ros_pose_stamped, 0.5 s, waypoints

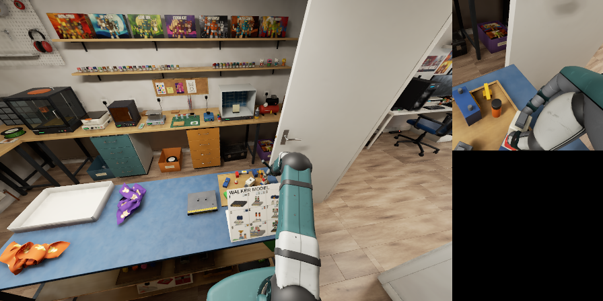R 712 -239 904, 29 35 -89, 50 -85 -17, 13, tips 15 26 124, 15 65 125, 7 44 71. Base. Head -9 38. Camera 25 160 1708, 78 -12 -62, -15 -99 0
pose: {position: {x: 0.7121, y: -0.2393, z: 0.9036}, orientation: {x: -0.942, y: -0.240, z: -0.187, w: 0.140}}
gripper: {position: 0.0134}
thumb: {thumb_x: 0.0151, thumb_y: 0.0259, thumb_z: 0.1245}
index: {index_x: 0.0150, index_y: 0.0646, index_z: 0.1253}
middle: {middle_x: 0.0068, middle_y: 0.0440, middle_z: 0.0715}
base: {forward: 0.0000, left: 0.0000, turn_left: 0.000}
head: {pan: -0.154, tilt: 0.664}

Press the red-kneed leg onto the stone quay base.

pose: {position: {x: 0.7140, y: -0.2381, z: 0.9044}, orientation: {x: -0.930, y: -0.320, z: -0.119, w: 0.133}}
gripper: {position: 0.0000}
thumb: {thumb_x: 0.0154, thumb_y: 0.0292, thumb_z: 0.1245}
index: {index_x: 0.0153, index_y: 0.0614, index_z: 0.1246}
middle: {middle_x: 0.0067, middle_y: 0.0439, middle_z: 0.0713}
base: {forward: 0.0001, left: 0.0000, turn_left: 0.000}
